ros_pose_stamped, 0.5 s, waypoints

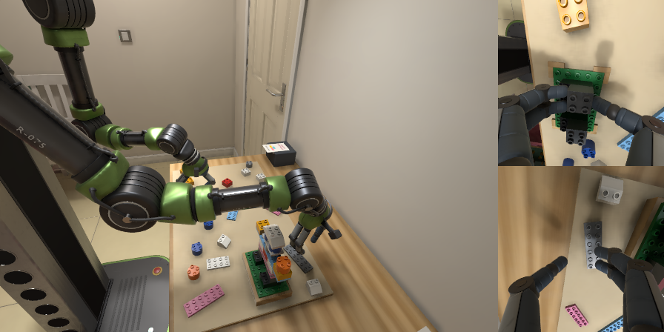R 690 -245 67, 0 0 -100, -94 -33 0, 40, tips 0 -29 146, 12 28 147, -12 28 147. L 384 62 42, -8 0 -100, 100 5 -8, 28, tips 0 21 127, 12 -24 130, -12 -24 130. Base. Camera 409 -617 601, 21 81 -55, 97 -22 5
right_pose: {position: {x: 0.6904, y: -0.2452, z: 0.0666}, orientation: {x: 0.816, y: -0.578, z: 0.001, w: 0.001}}
right_gripper: {position: 0.0399}
right_thumb: {thumb_x: 0.0000, thumb_y: -0.0290, thumb_z: 0.1456}
right_index: {index_x: 0.0115, index_y: 0.0278, index_z: 0.1470}
right_middle: {middle_x: -0.0115, middle_y: 0.0282, middle_z: 0.1469}
left_pose: {position: {x: 0.3841, y: 0.0616, z: 0.0421}, orientation: {x: -0.689, y: -0.723, z: 0.031, w: 0.029}}
left_gripper: {position: 0.0281}
left_thumb: {thumb_x: 0.0000, thumb_y: 0.0213, thumb_z: 0.1269}
left_index: {index_x: 0.0115, index_y: -0.0240, index_z: 0.1304}
left_middle: {middle_x: -0.0115, middle_y: -0.0239, middle_z: 0.1300}
base: {forward: 0.0000, left: 0.0000, turn_left: 0.000}

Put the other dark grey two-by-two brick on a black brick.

right_pose: {position: {x: 0.6906, y: -0.2453, z: 0.0665}, orientation: {x: 0.819, y: -0.573, z: 0.001, w: 0.002}}
right_gripper: {position: 0.0389}
right_thumb: {thumb_x: 0.0000, thumb_y: -0.0283, thumb_z: 0.1461}
right_index: {index_x: 0.0115, index_y: 0.0276, index_z: 0.1470}
right_middle: {middle_x: -0.0115, middle_y: 0.0287, middle_z: 0.1468}
left_pose: {position: {x: 0.4303, y: 0.0450, z: 0.0807}, orientation: {x: -0.652, y: -0.758, z: 0.020, w: 0.020}}
left_gripper: {position: 0.0409}
left_thumb: {thumb_x: 0.0000, thumb_y: 0.0286, thumb_z: 0.1285}
left_index: {index_x: 0.0115, index_y: -0.0283, index_z: 0.1298}
left_middle: {middle_x: -0.0115, middle_y: -0.0282, middle_z: 0.1294}
base: {forward: 0.0004, left: 0.0007, turn_left: 0.000}
